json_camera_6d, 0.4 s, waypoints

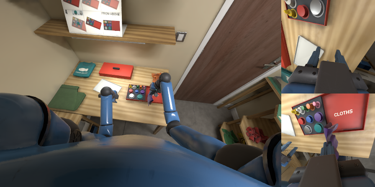R 91 -1 803, -31 44 84, 94 27 20, 3. L -226 48 858, 3 26 96, -13 96 -26, 51. Base. Camera 866, 0 -50 -86
{"right": {"position": [0.091, -0.001, 0.803], "rotation": [0.133, -0.856, 0.499, 0.942, 0.266, 0.204], "gripper": 0.003}, "left": {"position": [-0.226, 0.048, 0.858], "rotation": [0.991, 0.119, -0.067, -0.132, 0.957, -0.258], "gripper": 0.051}, "base": [0.000, 0.000, 0.000]}

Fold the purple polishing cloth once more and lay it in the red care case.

{"right": {"position": [0.091, -0.001, 0.803], "rotation": [0.133, -0.856, 0.499, 0.943, 0.265, 0.203], "gripper": 0.000}, "left": {"position": [-0.226, 0.048, 0.857], "rotation": [0.991, 0.118, -0.066, -0.132, 0.957, -0.258], "gripper": 0.051}, "base": [0.019, -0.001, 0.000]}
